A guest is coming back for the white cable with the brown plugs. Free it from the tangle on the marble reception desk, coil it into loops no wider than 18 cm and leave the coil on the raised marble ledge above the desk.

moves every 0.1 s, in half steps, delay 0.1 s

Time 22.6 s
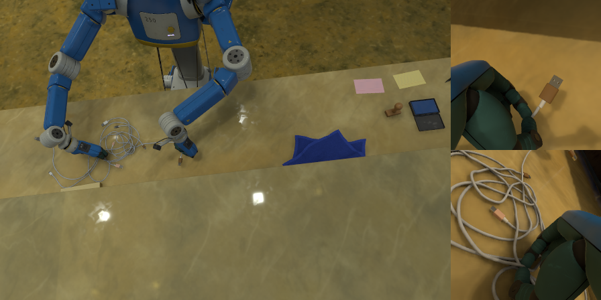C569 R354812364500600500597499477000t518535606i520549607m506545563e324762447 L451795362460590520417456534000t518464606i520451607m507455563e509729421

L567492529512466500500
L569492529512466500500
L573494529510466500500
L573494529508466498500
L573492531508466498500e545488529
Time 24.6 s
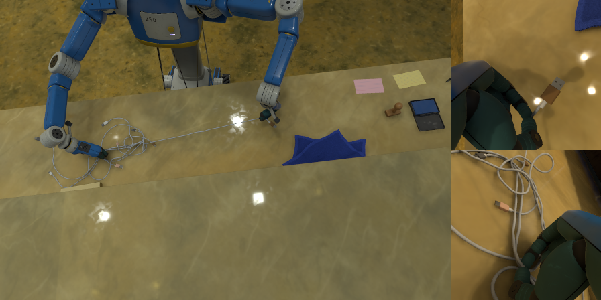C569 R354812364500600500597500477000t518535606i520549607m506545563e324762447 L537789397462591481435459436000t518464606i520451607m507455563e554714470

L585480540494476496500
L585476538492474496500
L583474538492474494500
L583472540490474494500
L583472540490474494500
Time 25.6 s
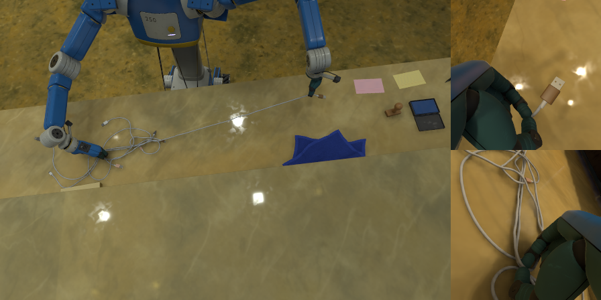C569 R354812364500600500597500477000t518535606i520549607m506545563e324762447 L584777416487587453467451419000t518464606i520451607m507455563e555703496

L581472538490474492500
L581472538488474492500
L581472538488476490500e500500518
L579472540490476488500
L579472538490476488500
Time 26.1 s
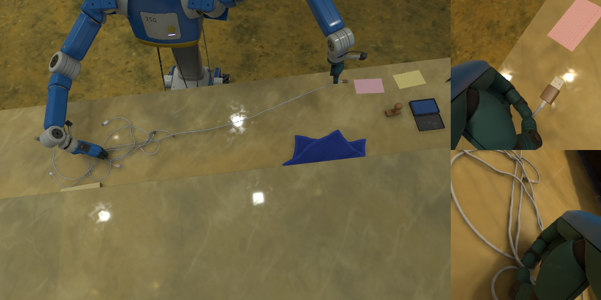C569 R354812364500600500597500477000t518535606i520549607m506545563e324762447 L607770426506582443482445418000t518464606i520451607m507455563e554702501

L581472538490476488500
L581472538488476488500
L579472538488476486500
L581472538490476484500
L581472538490478482500
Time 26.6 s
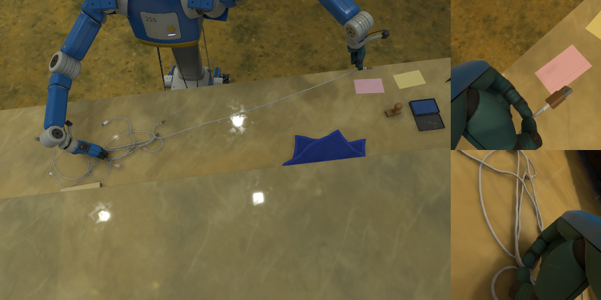C569 R354812364500600500597500477000t518535606i520549607m506545563e324762447 L631763436528574439493438422000t518464606i520451607m507455563e554702500

L579474536490478482500
L577474533492480480500
L577472533494480478500
L571474531494482476500
L565478531496484476500
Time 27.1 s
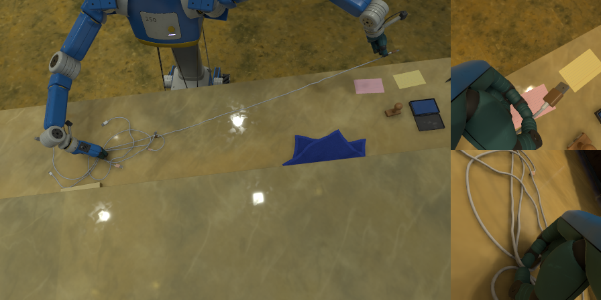C569 R354812364500600500597500477000t518535606i520549607m506545563e324762447 L653757445551563442496434425000t518464606i520451607m507455563e556705495

L552482525496488480500
L536486517498492486500
L520488510500496490500
Rt501508496 L508492504
hold
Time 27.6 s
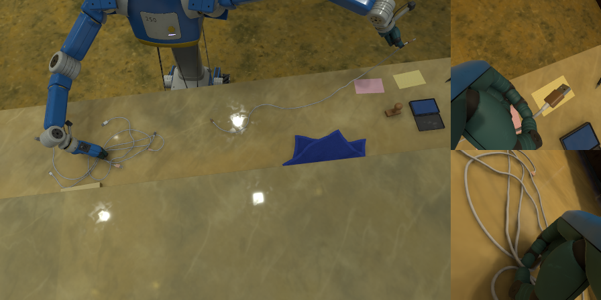C569 R354812364500600500597500477000t518535606i520549607m506545563e324762447 L665753450564554445493433426000t518464606i520451607m507455563e556708491

L498496502
hold
hold
hold
hold
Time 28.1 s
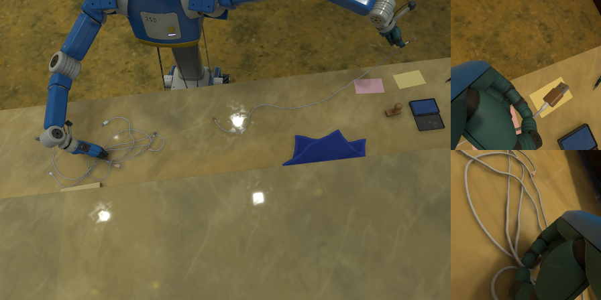C569 R354812364500600500597500477000t518535606i520549607m506545563e324762447 L665753451564554445493433426000t518464606i520451607m507455563e556708491

L494494500
L492492502
hold
hold
hold
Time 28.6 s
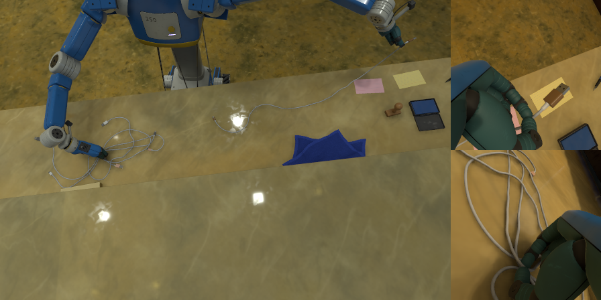C569 R354812364500600500597500477000t518535606i520549607m506545563e324762447 L665753451564554445493433426000t518464606i520451607m507455563e556708492

hold
L496496500
hold
hold
hold
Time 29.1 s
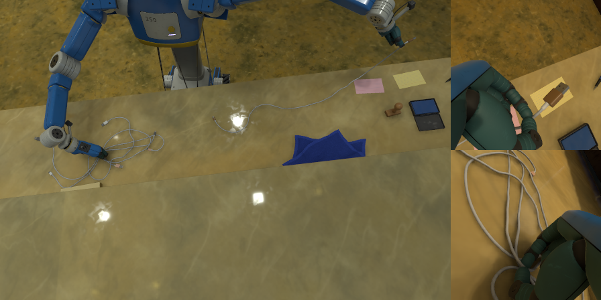C569 R354812364500600500597500477000t518535606i520549607m506545563e324762447 L665753450564554445493433426000t518464606i520451607m507455563e556708492

R494502502
R488500504
R482500504
R474498506
R466498507
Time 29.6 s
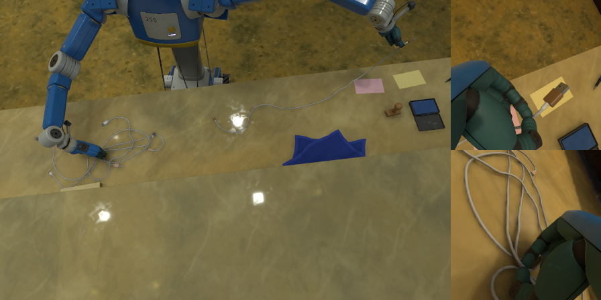C569 R351811364500600500597500477000t518535606i520549607m506545563e323761447 L665753450564554445493433426000t518464606i520451607m507455563e556708492

R466498507
R474498506
R484498504
R490500504
hold
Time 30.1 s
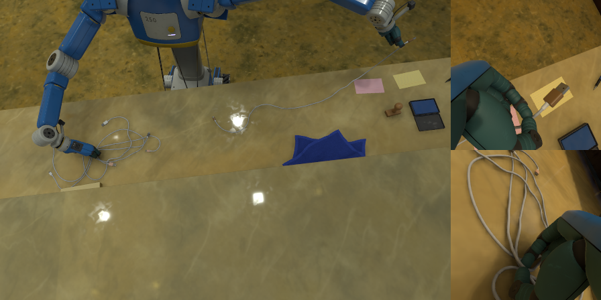C569 R345811365500600500597500477000t518535606i520549607m506545563e322761448 L665753450564554445493433426000t518464606i520451607m507455563e556708492

hold
hold
hold
hold
R498498502
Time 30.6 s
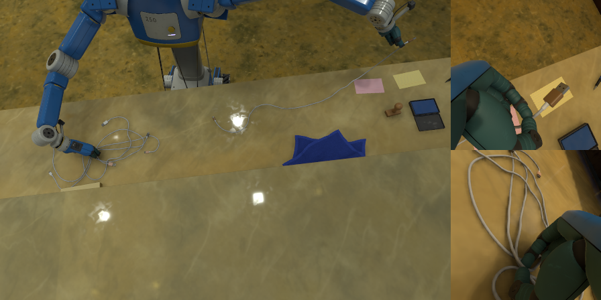C569 R345811365500600500597500477000t518535606i520549607m506545563e321761448 L665753450564554445493433426000t518464606i520451607m507455563e556708492

R498496502t500506497i501494496m500500501
R498494502t499499499i499506499m500500502
R498494500t499492502i497517501m500499507
R498494500t499489501i497520501m500497509
R500494502i497516501m500498508
R500490502i499507500m500500505
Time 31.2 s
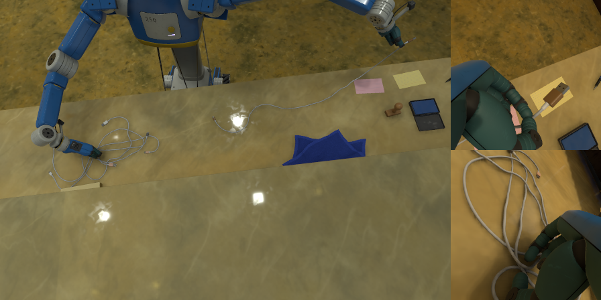C569 R345811365500600500597500477014t517526607i517568608m506542572e321760448 L665753450564554445493433426000t518464606i520451607m507455563e556708492

R498484502500500498500
R498476502
R500464504
R502452504500500496500
R506438508500498492500
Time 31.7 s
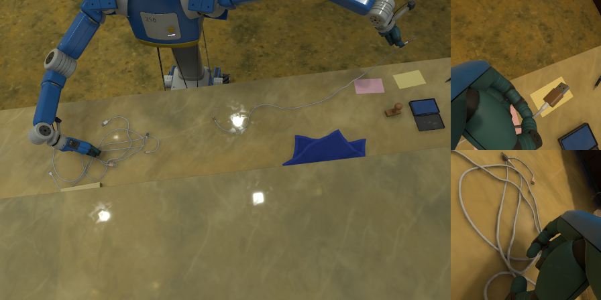C569 R345803365502600500597498477017t517524607i517570608m506543574e320758448 L665753450564554445493433426000t518464606i520451607m507455563e556708492

R508428510500496490500
R510416512502496486500
R514410516504496482500
R516402518504496478500
R516402518502496478500e492472496
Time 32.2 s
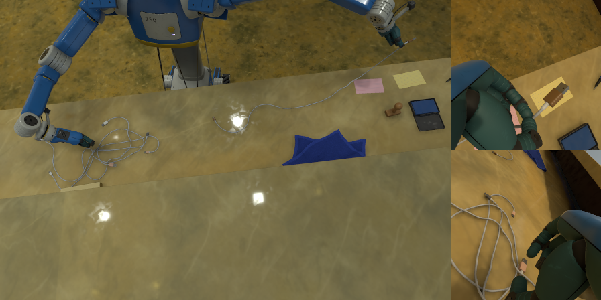C569 R349781368516599503597485480017t517524607i517570608m506543574e318752448 L665753450564554445493433426000t518464606i520451607m507455563e556708492

R516402518502496478500
R516402518504496480500
R516402518504496478500
R516402518504496478500
R514404518504496480500
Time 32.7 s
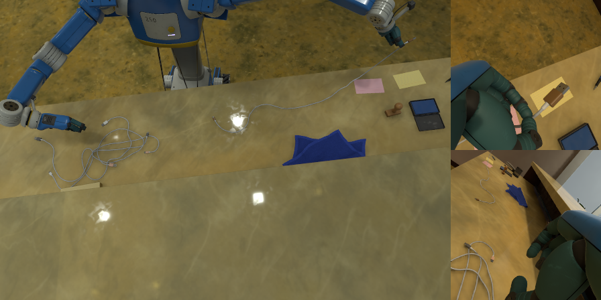C569 R355755373534594507593467483017t517524607i517570608m506543574e317746446 L665753450564554445493433426000t518464606i520451607m507455563e556708492

R514408516502494480500
R512424514502496482500
R510442512502498486500e500478494
R506462508502498492500e502484496
R500478506
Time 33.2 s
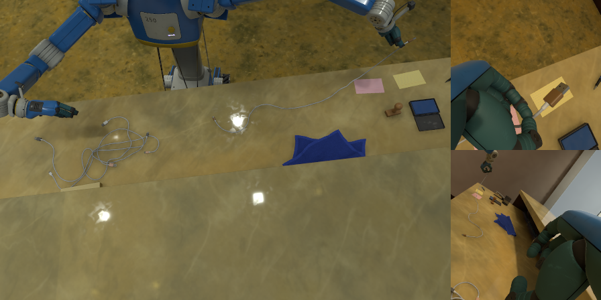C569 R358737376546588510588456485017t517524607i517570608m506543574e318740444 L665753450564554445493433426000t518464606i520451607m507455563e556708492

R500490504500500498500
hold
hold
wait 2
R496498502
R494500502
